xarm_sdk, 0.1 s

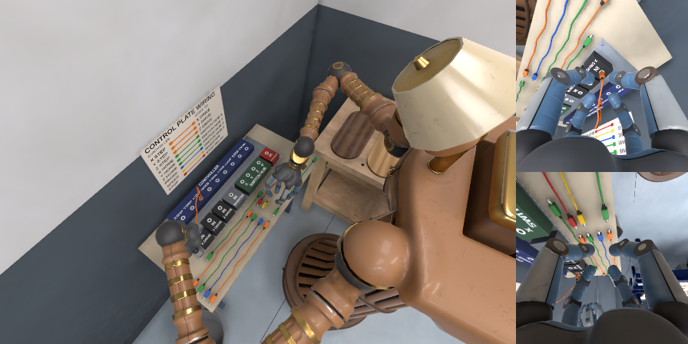R 437 1 164, 14 44 -89, -48 81 33, 42, tips 0 -31 179, 31 0 179, 0 31 179, -31 0 179. L 628 383 226, 17 -16 -97, 18 98 -13, 42, tips 0 31 179, 31 0 179, 0 -31 179, -30 0 179. Base. Camera 230 510 1221, 28 -46 -84, -86 -50 -1
right.set_servo_cartesian([436.6, 1.1, 163.7, 159.8, 18.9, -156.2])
right.set_gripper_position(184)
right.move_thumb(0.0, -31.4, 178.7)
right.move_index(30.8, -0.2, 178.6)
right.move_middle(-0.3, 30.6, 178.7)
right.move_ring(-31.0, 0.0, 178.6)
left.set_servo_cartesian([628.4, 383.4, 226.0, -172.2, 11.1, 171.2])
left.set_gripper_position(185)
left.move_thumb(0.0, 31.2, 178.9)
left.move_index(31.2, -0.3, 178.7)
left.move_middle(0.3, -30.9, 179.0)
left.move_ring(-30.5, 0.5, 178.8)
base.move(0.0, 0.0, 0.0)

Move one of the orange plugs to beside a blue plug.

right.set_servo_cartesian([416.7, -4.4, 121.0, 158.6, 20.3, -158.3])
right.set_gripper_position(183)
right.move_thumb(0.0, -30.8, 178.8)
right.move_index(31.1, -0.1, 178.7)
right.move_middle(-0.3, 30.9, 178.8)
right.move_ring(-31.1, 0.0, 178.7)
left.set_servo_cartesian([593.6, 418.5, 221.3, -173.7, 8.7, 162.8])
left.move_thumb(0.0, 31.3, 178.6)
left.move_index(31.0, -0.3, 178.1)
left.move_middle(0.3, -31.3, 179.1)
left.move_ring(-30.8, 0.5, 178.9)
base.move(0.1, -0.2, 0.0)
